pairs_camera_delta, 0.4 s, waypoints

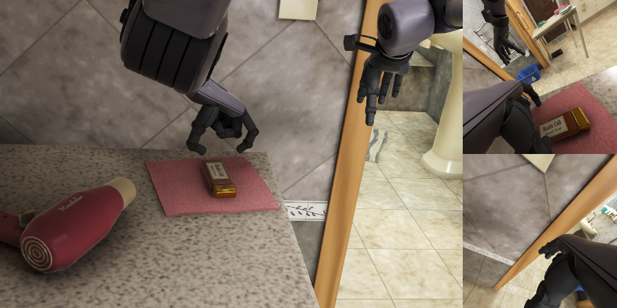R 265 -89 1129, -8 89 44, 14 -43 89, 96, tips 15 -12 123, 26 105 124, 5 106 125, -16 106 122, -40 102 103. L -19 -5 1017, -9 89 44, -91 11 -40, 35, tips 15 -12 113, 24 -81 114, 5 -44 74, -11 -41 66, -27 -37 59. Camera 506, 8 -89 -44

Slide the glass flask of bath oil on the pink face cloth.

R: position x=+0 y=+0 z=+0 | L: position x=+0 y=+22 z=+2 rotation rx=+0.1 ry=-0.8 rz=-0.5 grip=+1 thumb thumb_x=+0 thumb_y=+0 thumb_z=+0 index index_x=+0 index_y=+0 index_z=+0 middle middle_x=+0 middle_y=+0 middle_z=+0 ring ring_x=+0 ring_y=+0 ring_z=+0 little little_x=+0 little_y=+0 little_z=-1
